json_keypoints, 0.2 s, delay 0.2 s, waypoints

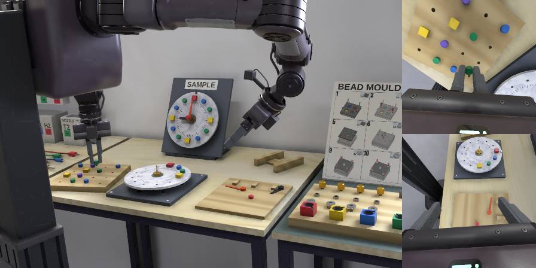R 410 -188 189, -28 64 -72, 92 40 0, 110. L 251 275 82, -1 -1 -100, 85 -53 -1, 14. Base. Camera -530 -1083 571, 65 71 -27, 73 -68 -7
{"right": {"points": [442.7, -264.3, 275.4, 350.0, -213.3, 189.4, 469.1, -162.0, 189.1]}, "left": {"points": [252.8, 275.4, 202.2, 265.8, 265.5, 82.0, 236.5, 283.6, 82.3]}, "base": [0.0, 0.0, 0.000]}

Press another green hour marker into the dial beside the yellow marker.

{"right": {"points": [443.5, -264.8, 274.9, 350.6, -213.8, 189.1, 469.7, -162.4, 188.7]}, "left": {"points": [294.8, 187.6, 230.8, 290.4, 176.5, 111.0, 276.6, 191.0, 111.8]}, "base": [0.6, -0.2, 0.000]}
